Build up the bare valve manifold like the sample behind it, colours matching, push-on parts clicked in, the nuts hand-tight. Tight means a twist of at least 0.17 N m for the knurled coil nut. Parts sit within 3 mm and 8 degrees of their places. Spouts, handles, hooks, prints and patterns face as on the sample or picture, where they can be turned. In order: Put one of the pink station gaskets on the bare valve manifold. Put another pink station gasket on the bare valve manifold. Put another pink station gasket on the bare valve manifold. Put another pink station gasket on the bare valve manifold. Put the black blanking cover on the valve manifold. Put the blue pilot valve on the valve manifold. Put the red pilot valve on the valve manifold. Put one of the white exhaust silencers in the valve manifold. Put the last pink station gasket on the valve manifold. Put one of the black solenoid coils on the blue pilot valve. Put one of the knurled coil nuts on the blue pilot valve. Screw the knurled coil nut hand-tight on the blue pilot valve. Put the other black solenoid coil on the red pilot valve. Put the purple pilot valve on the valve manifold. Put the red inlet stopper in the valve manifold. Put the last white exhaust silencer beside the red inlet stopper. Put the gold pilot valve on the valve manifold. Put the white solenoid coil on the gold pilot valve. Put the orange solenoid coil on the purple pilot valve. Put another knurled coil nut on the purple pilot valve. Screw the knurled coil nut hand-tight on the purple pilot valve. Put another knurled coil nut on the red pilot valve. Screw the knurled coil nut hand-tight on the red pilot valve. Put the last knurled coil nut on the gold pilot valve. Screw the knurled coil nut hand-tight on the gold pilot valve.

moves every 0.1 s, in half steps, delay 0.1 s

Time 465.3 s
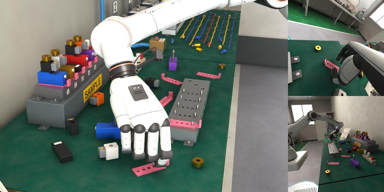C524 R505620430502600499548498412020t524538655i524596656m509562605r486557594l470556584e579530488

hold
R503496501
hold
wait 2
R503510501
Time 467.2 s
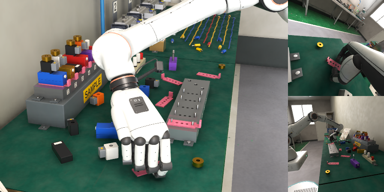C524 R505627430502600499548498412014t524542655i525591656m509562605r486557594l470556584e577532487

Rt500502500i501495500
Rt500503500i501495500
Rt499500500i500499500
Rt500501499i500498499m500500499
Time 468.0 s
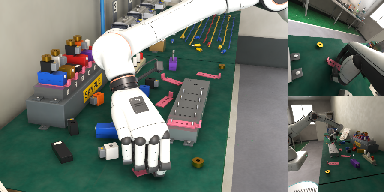C524 R505627430502600499548498412010t524543655i525587657m509561602r486557591l470556582e577532487

Rm500500495r499500496
Rm500500496r500500496l501501497
Rm500500496r500501496l500501497
Rm500500496r500501496l500501497
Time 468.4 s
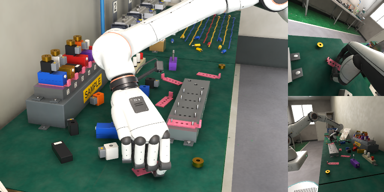C524 R505627430502600499548498412010t524543655i525587657m509561596r486557587l470557578e577532487

R501492502t501510496i502491496m500501496r500501496l500501497
R501478502t501511496i502489495m500501497r500501497l500501497
R503454501t501512495i502488494m500502498
R505430504m500502498r499502498l500501498
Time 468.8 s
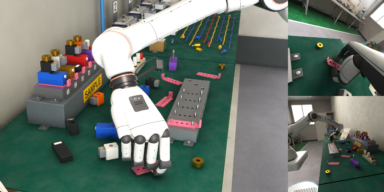C524 R505626430502600499548498412010t524543655i525587657m509562591r486558582l470558575e578532488

R513420525501506502500
R527430559500516500500
R539452586500526500500r500502499
R544474600499532498500
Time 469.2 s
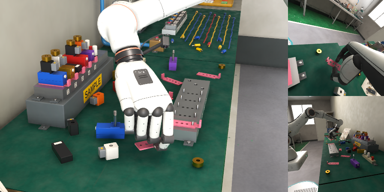C524 R508611436501600499543499410011t525543655i525587657m509564589r486560580l469559572e585522492

R546490604501534497500
R546498604502536499500
R548498604502536499500
R547498602502536499500
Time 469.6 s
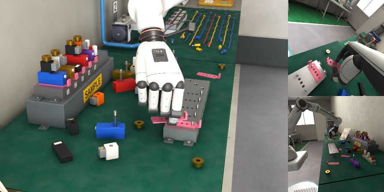C524 R517608458501600498518498402011t525543655i525587657m509564589r486561579l469559572e601507503

R547498605502536499500
R547498605502534499500
R544502597501530497500
R539512589502526499500
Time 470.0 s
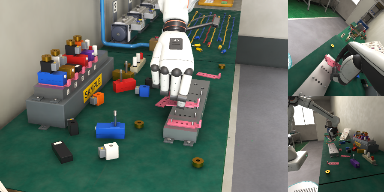C524 R526608480500600497491497400011t525543655i525587657m509564589r486561579l469559572e616499511

R531518568502518499500
R518522541503510498500
R506518517
R503510505
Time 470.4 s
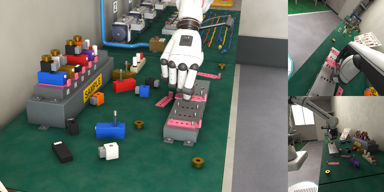C524 R533612495500600497476497403011t525543655i525587657m509564589r486561579l469559572e623497514

hold
hold
R500498500
hold
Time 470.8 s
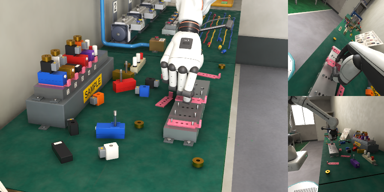C524 R533613496501600498476498403011t525543655i525587657m509564589r486561579l469559572e622497514

hold
R500500500
hold
hold
hold
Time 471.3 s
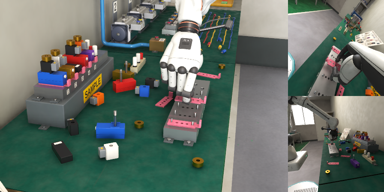C524 R533613495501600498476499403011t525543655i525587657m509564589r486561579l469559572e622497514

R501502502
R501506502497500499500
R503510501
R503510501497500499500
R503510501
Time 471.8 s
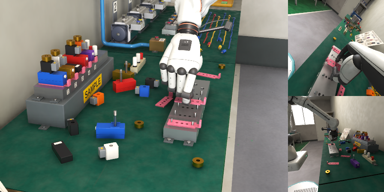C524 R533614495501600497476498403011t525543655i525587657m509564589r486561579l469559572e621497514

R501508502
R501508502
R500508500
R502510499
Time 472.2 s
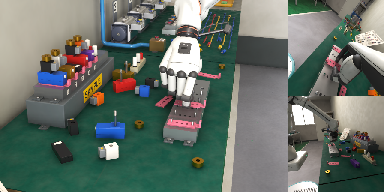C524 R533617495502600496476497403011t525543655i525587657m509564589r486561579l469559572e619498515

R503510501
R503508501
R501504502
hold
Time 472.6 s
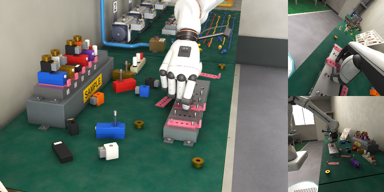C524 R533619495502600496476497403011t525543655i525587657m509564589r486561579l469559572e618498515

hold
R502502499t501509497i502491496
Rt500503499i500497499
Rt500499500i500501500
Rt500498500i500502500
